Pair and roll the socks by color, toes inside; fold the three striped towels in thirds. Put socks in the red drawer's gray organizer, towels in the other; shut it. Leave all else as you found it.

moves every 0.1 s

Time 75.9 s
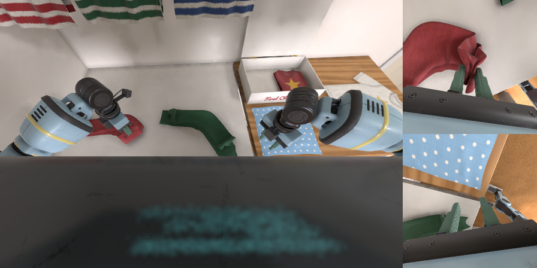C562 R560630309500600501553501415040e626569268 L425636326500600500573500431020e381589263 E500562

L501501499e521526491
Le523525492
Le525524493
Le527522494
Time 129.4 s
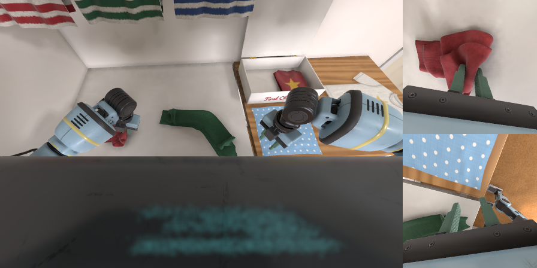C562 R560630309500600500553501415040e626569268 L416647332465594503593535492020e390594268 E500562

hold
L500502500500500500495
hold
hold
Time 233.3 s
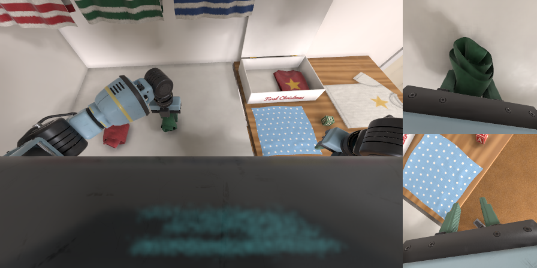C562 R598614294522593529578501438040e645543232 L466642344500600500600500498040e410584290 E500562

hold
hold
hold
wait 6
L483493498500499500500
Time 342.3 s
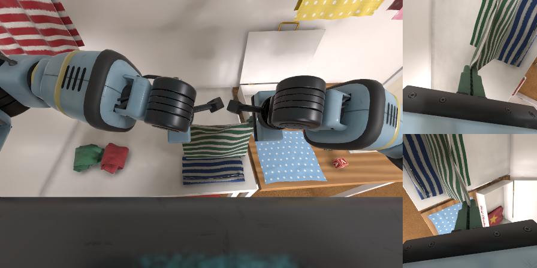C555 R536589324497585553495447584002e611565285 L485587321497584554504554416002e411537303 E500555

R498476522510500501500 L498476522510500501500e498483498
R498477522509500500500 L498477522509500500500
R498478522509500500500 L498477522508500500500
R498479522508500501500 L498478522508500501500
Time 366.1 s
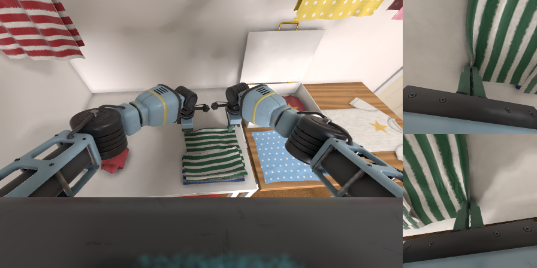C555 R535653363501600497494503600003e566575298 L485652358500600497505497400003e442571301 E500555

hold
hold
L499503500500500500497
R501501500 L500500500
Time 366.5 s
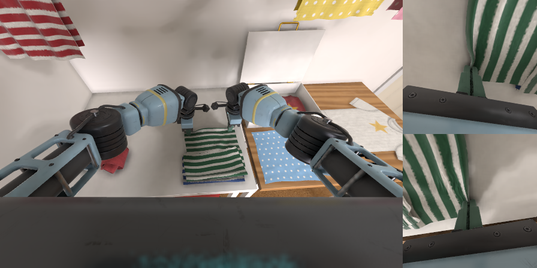C555 R535653363501600497494503600002e566575298 L485652358500600497505497400002e442571301 E500555

R501495499501500500505 L500494500502499500500
R501488499502500500500e518494501 L500487499503499500505e484489504
R501484499503500500500 L500483499502500500500
R500484496 L500484496501500500500
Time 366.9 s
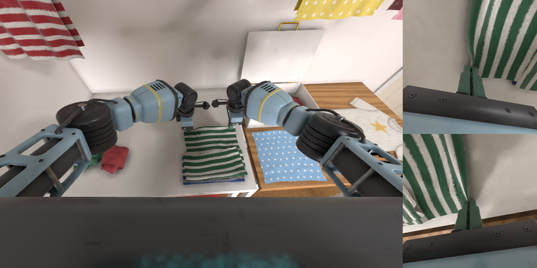C555 R535648363501600500494500600002e572573298 L485647357500600500506500400002e437568303 E500555

R500487490 L500487491
R501486487 L501487487
R501487485 L501487485
R501488485 L501487485
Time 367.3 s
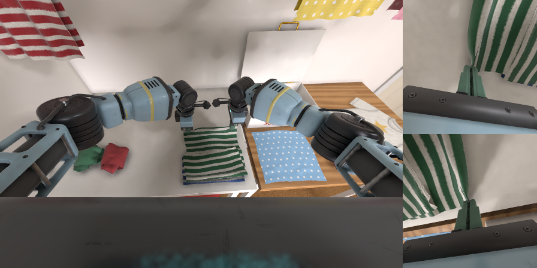C555 R535642357501600500494500600002e580572297 L485641351499600501506501400002e430564303 E500555

R501488485 L501487486
R501488485 L501488486
R501487486 L501487485
R501487486500500500500 L501487485
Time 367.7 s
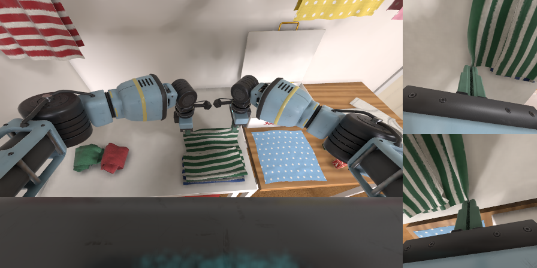C555 R535637352501600500494500600002e587572295 L485636346499600500506500400002e424562303 E500555

R500486486501500500500 L501487486501500500500e488490500
R500487486502500500500 L501487486502500500500
R501487486502500500500 L501486486502501500500
R501487486502500500500 L501487486502500500500
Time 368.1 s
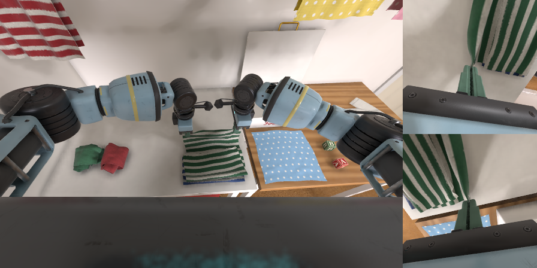C555 R536630345501600503494497600002e594570293 L485629339499600503505503400002e419558303 E500555

R501486486502500500500 L501486486502500500500
R501486486502500500500 L501486486502500500500
R501487486502500500500 L501487486502500500500
R501491486503500500500 L501491486503500500500
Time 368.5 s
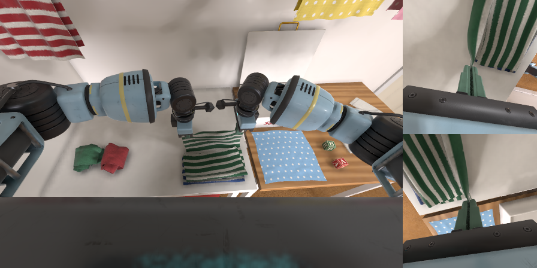C555 R536624339501600507494493600002e599569291 L486623333499600507506507400002e416555303 E500555

R500498484505500501500 L501497485505500500500
R501506484506500501500 L501505484506500501500
R501511485506500500500e512504491 L501511485506500501500
R501513487506500500500 L501514486506500500500
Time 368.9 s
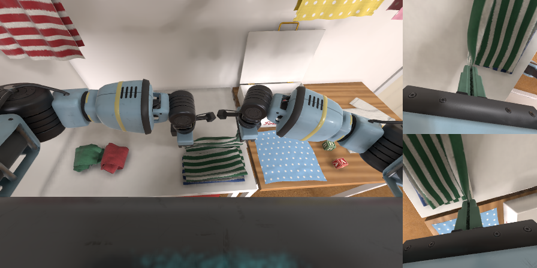C555 R536627332500599516495484599002e604570288 L486626327499599516506516401002e413556302 E500555

R501514488506500501500 L500514487506500500500
R501514487506500501500 L500514487506500501500e500505499
R501513487507500500500 L501513487507500501500
R501513487507500500500 L502513487507501500500
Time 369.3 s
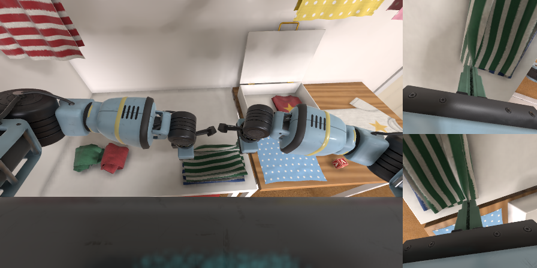C555 R536632328499597524495476597002e608573284 L486631322498597525506525403002e413559302 E500555

R501514487506500500500 L501514487506501500500
R501513488506500500500 L500514487506500501500
R500513488506500501500 L500513487506500501500
R500512488506500501500 L501512488506500500500
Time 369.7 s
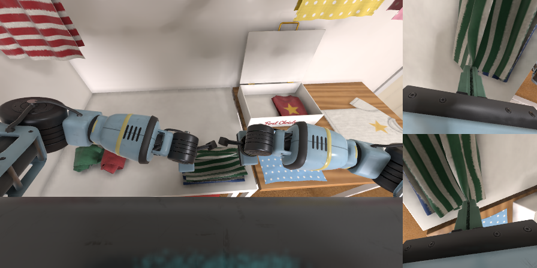C555 R537638321498594534495466594002e610577279 L486637315498594534505534406002e414563301 E500555

R501513488506500500500 L501513487506500500500
R501513488506500500500 L501513487506500501500
R501512488506500500500 L501513487505500501500
R501512488506500500500 L500512488506500500500
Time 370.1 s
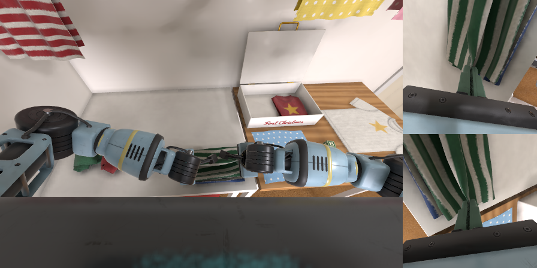C555 R537644316498591542495458590002e612581275 L487643310497591542505542410002e416568300 E500555

R501513488506500501500 L500513488506500500500
R501510490505500501500 L500510490505500500500e507508499
R500505494 L501505494e505503500
hold
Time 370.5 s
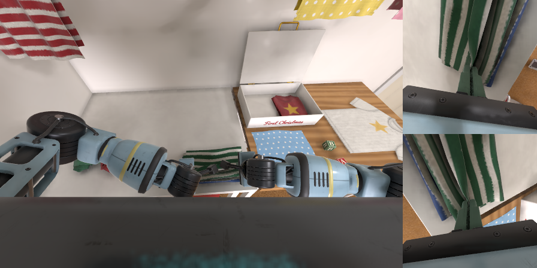C555 R537647313497588548495452588002e613584271 L487646306498588548505548412002e418572299 E500555

hold
hold
hold
R501500497502500500500 L500499499502500501500
R501499494503500500500 L500499497503500501500
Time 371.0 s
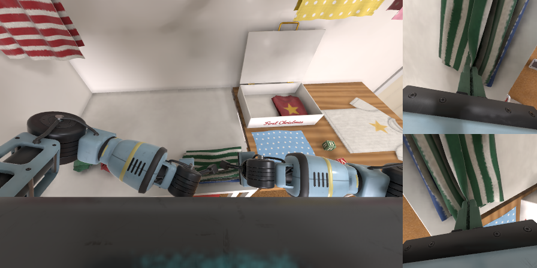C555 R537647312497588548495452587002e613585271 L487646306497588548505548413002e418572299 E500555

R501500494503500500500 L500500497503500500500
hold
R500500500
hold
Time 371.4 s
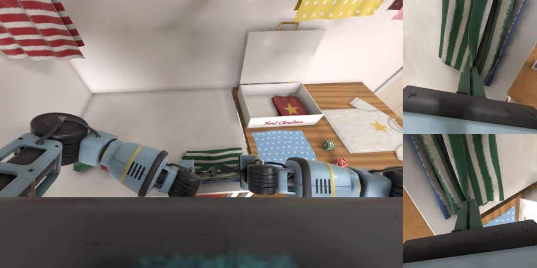C555 R537647311497586550495449586002e614585270 L487646306497586551505551414002e419573298 E500555

hold
R500497497496500499521 L500498497496500500521
R500495494492500499500 L501495494492500500500
R500496491491500500500 L501496491491500499500
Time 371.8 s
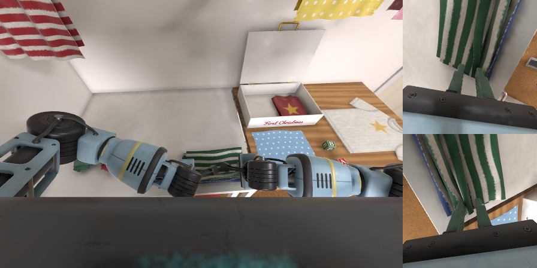C555 R537646310498589546495454589022e614584271 L487645304497589546505546411023e418572299 E500555

R501499488492500500500 L501498488492500499500
R501499486492500499500e501495504 L501499486492500500500
R501498486492500499500 L501499487492500500500
R500498487492500500500 L501499487492500499500
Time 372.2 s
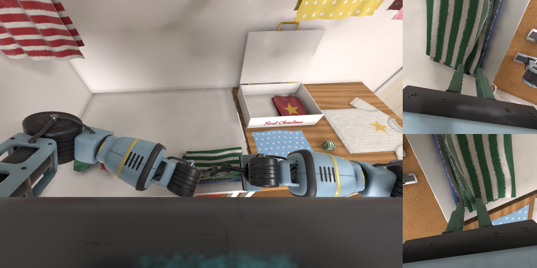C555 R538645303499594533495467594023e614582272 L487644298498594533505533406023e417572299 E500555

R501499488493500500500 L501498487493500499500
R501495491495500499500 L501495491495500500500
R501492494497500499500 L500492495497500500500
R500490496 L500490496
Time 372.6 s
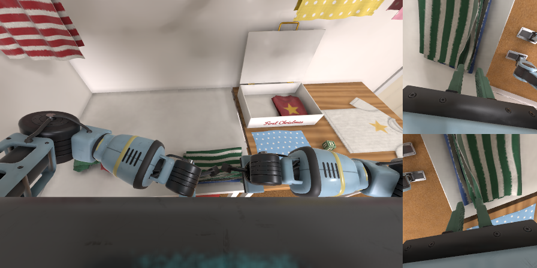C555 R538642300499596527494473596023e614581273 L487641295498596527505527404023e416571298 E500555

R500490497499500500500 L500489496499500500500
R500489497499500500500 L500489496
R500489496499500500500 L500489497499500500500e501492503
R501489496499500500500 L501490496
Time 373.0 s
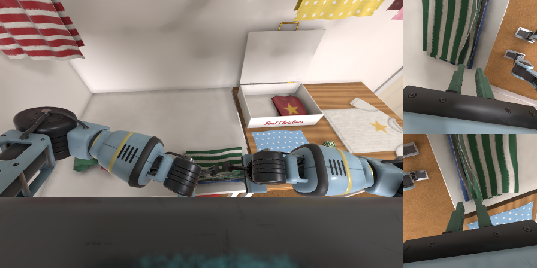C555 R538638298499597526494474596023e615580273 L487637293498597526505526404023e416569299 E500555

R500490497499500500500 L501490497499500500500
R500494498499500500500 L500494498
hold
hold
hold
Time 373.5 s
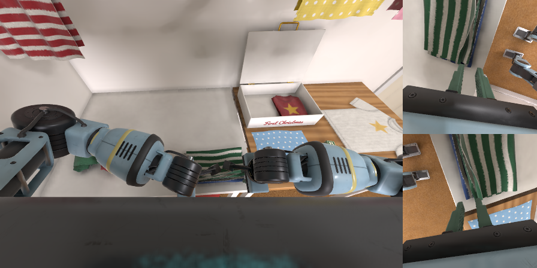C555 R538635298499597525494475597023e615579274 L487635292498597525505525403023e416567300 E500555

R500503505497500500495 L500502505497500500495
R500505510495500500500 L500504511495500499500
R500505513495500499495 L500505514494500499495
R500505512495500499500 L500506513494500500495
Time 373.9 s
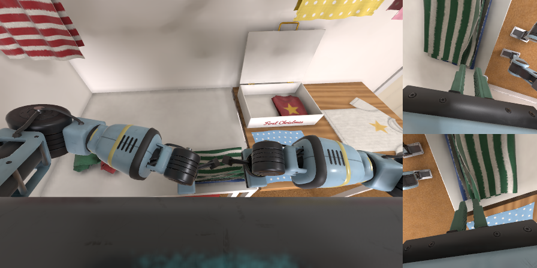C555 R538637301500598519494481598013e614578275 L487636296499598519505519402018e414567300 E500555

R500505512494500500496 L500505512495500500500
R500505512494500500500 L500505512495500499496
R500504512495500500497 L499505512494500499500
R500504512495500500500 L499505513494500500497
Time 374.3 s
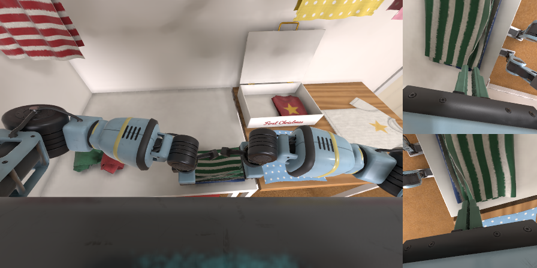C555 R538639306500599512494488599003e612578277 L488638301499599512505512401009e413567299 E500555

R500505512494500500497 L500505513495500500500
R500506511494500500500 L500505511495500500497
R500507508496500500500 L500507508496500500500
R500508505498500500500 L500508506497500500500
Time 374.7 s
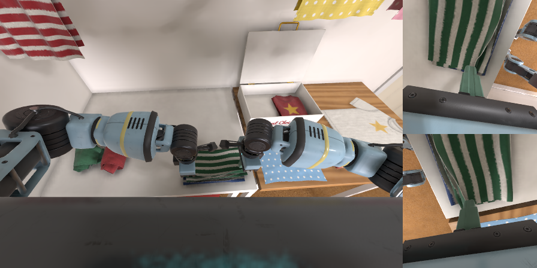C555 R538642311500600503494497600000e609578279 L488641306499600503505503400000e414567299 E500555

R500509504498500500500 L499509504
R500509504498500499500 L499510504499500499500
R500512502 L500512503
R500514500 L500514501499500500500
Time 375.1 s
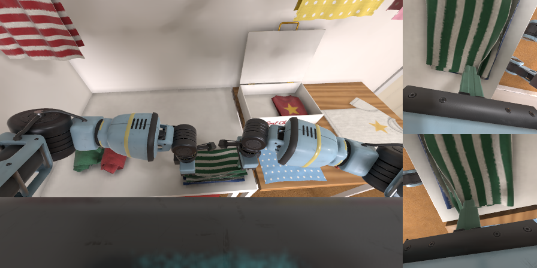C555 R538646312501600501494500600000e608580280 L487645307500600501505501400000e414569299 E500555

R500515500 L500515500
R500514501 L500514500e503504499
R500509500 L500509500
L500503500
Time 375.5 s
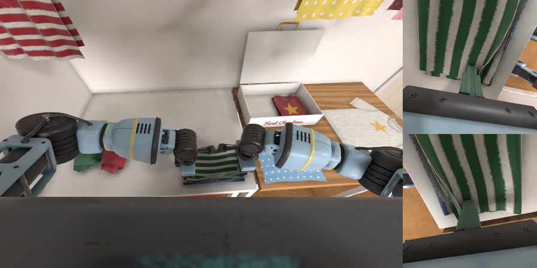C555 R538652312501600501494500600000e606582279 L487651308500600500505500400000e415572298 E500555

hold
hold
R500502500 L500502500
L500503500
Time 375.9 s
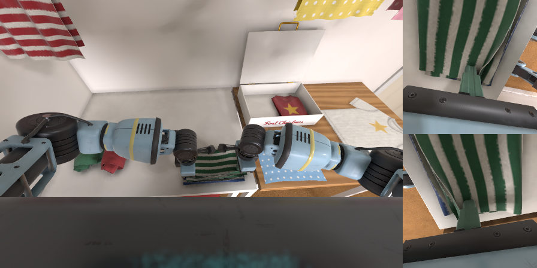C555 R538652312501600501494499600000e606582279 L487651308500600500505500400000e415572298 E500555

R500502500
hold
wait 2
R500501497499500501540 L500502496500500500540
R500501494499500501540 L501502493500500500540
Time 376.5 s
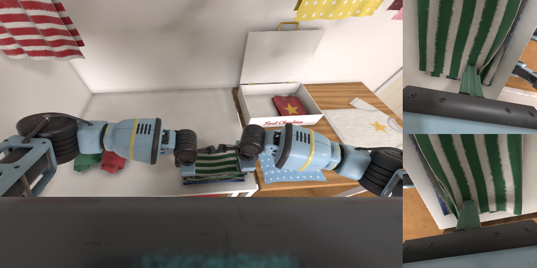C555 R538652312500600500494500600004e607582279 L487651307500600500505500400002e415572298 E500555

R501501492500500500538 L501503491500500500540
R501502491e503498499 L500503490
R501502491 L500503490
R501501492 L500503491
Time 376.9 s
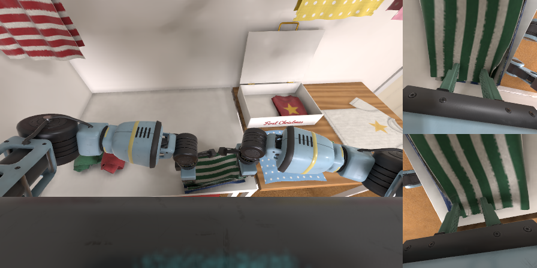C555 R538652309500600501494499600041e608582278 L488651304500600501505501400041e415572298 E500555

hold
L499503497
hold
hold
R501491499501500500500 L499493499501500500500
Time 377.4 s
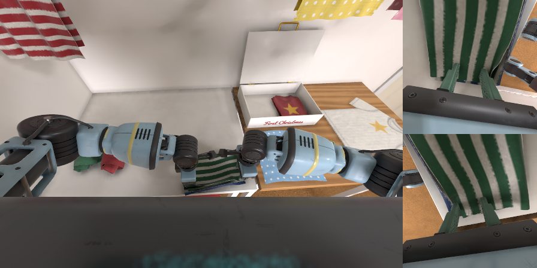C555 R538652307500600501494499600042e608582278 L488651303500600501505501400041e415573298 E500555

R501481500502500500500 L499482499502500500500
R501476501503500500500 L500476501504500500500
R500476500503500500500 L500475501
R500476500503500500500 L500475501503500501500
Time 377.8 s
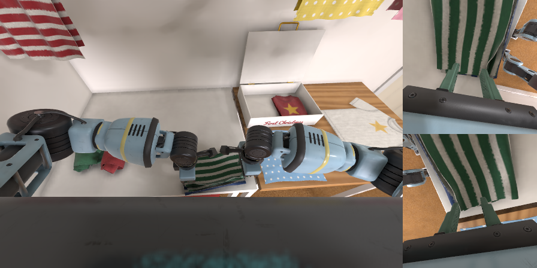C555 R538643307500600505494495600042e611579278 L488642303500600504505504400042e413569299 E500555

R500478501503500500500 L500477501503500501500e499486505
R500487500 L501487500502500500500e500490504
L500496500
hold
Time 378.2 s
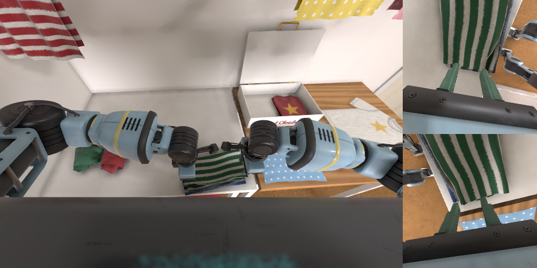C555 R538636307500600507494493600042e612576279 L488635303499600508505508400042e413564300 E500555

L500500500
R499499502501500500503 L500499501501500500503
R496495509508500500500 L497495509507500501500
R492490517515500501500 L494490518515500501500
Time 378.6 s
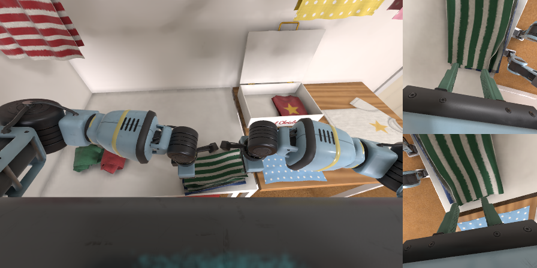C555 R537635310500599515494485599045e611576279 L487634305499599515505515401045e413564300 E500555

R490487520518500501500 L492487522518500501500
R490487521518500501500 L492486522519500501500
R490487521519500501500 L493486522519500501500
R491486521519500501500 L493486522519500502500
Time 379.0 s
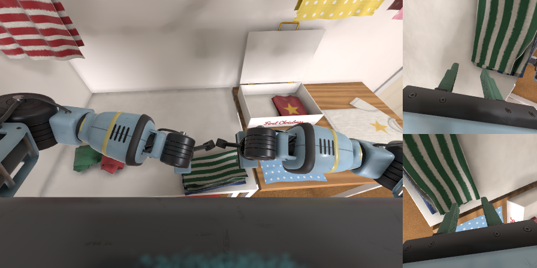C555 R533629319498591542495458591045e610576280 L484628315498591542505542409045e411560301 E500555

R491485520519500502500 L493485523518500502500
R491485520519500502500 L492485522518500501500
R490486520518500501500e494501504 L492484522519500501500e499493501
R490485520518500501500e493501505 L492485521519500502500e501493501
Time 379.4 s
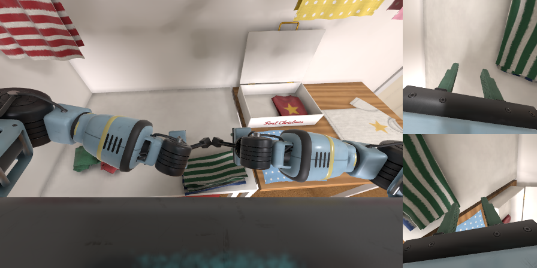C555 R529622328497576565495435576045e608577281 L481621325496576565504565424045e410558301 E500555

R491484520519500501500 L493484521519500502500e501495501
R491484519519500501500 L493484520518500501500e500497500
R490484519519500501500 L493483520518500501500e500497501
R490484519519500501500 L492484521519500501500e500498501
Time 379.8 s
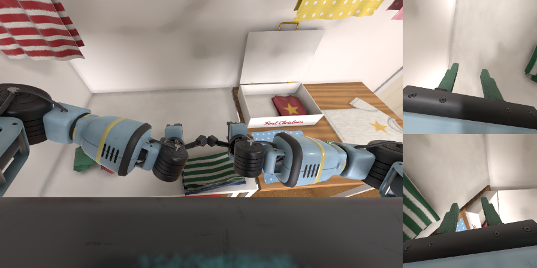C555 R525615336496555583496416555045e605579283 L477614333495555583503583445045e410556301 E500555

R489485516518501501500 L492484521519500502500
R489484514518502500500 L492484522518499502500
R488485511518502500500 L492485522518499502500
R489485511518502499500 L491484523518499502500
